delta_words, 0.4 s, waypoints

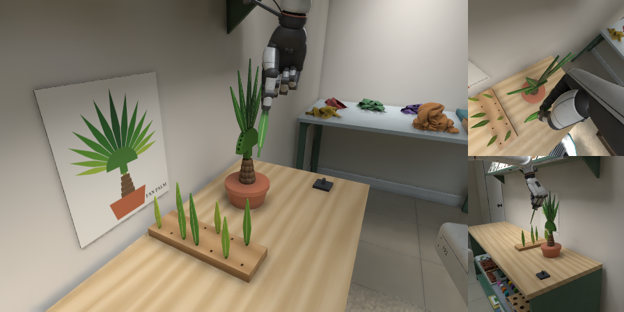R 85 165 711, -17 90 -41, 2 42 91, 0, tips 22 52 177, 24 71 178, 9 64 89, -15 61 79, -31 59 73. Base. Camera 1315, 0 40 91, 100 1 0

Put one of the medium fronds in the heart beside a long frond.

R right 57 up 15 away 127 tipaway 1 ccw 21 tipleft 16t503521493i502489495m500499501r500500499l501500501 B500500500
